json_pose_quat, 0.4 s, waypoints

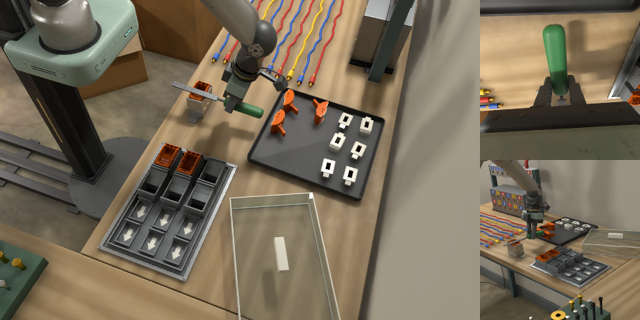R 524 -36 66, -26 -1 -96, 1 -100 0, 25. Base. Camera 774 -690 814, -19 54 -82, 94 35 2
{"arm": {"position": [0.524, -0.036, 0.066], "rotation": [0.002, 0.991, 0.004, -0.133], "gripper": 0.025}, "base": [0.000, 0.000, 0.000]}

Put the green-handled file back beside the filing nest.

{"arm": {"position": [0.516, -0.030, 0.067], "rotation": [0.002, 0.993, -0.001, -0.115], "gripper": 0.020}}
